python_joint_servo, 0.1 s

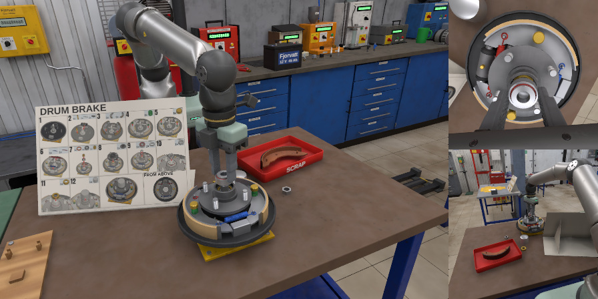R joints 18 59 41 61 -36 72 -94, 710 19 155, 0 0 -100, 92 39 0, 39. Torso joints 587. Camera 1232 -169 487, -84 31 -44, 37 93 -6
arm.servo_j([0.306, 1.025, 0.716, 1.060, -0.627, 1.259, -1.634])
arm.gripper.move(0.039)
torso.move(0.587)

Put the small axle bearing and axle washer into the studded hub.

arm.servo_j([0.306, 1.033, 0.712, 1.064, -0.629, 1.246, -1.633])
arm.gripper.move(0.000)
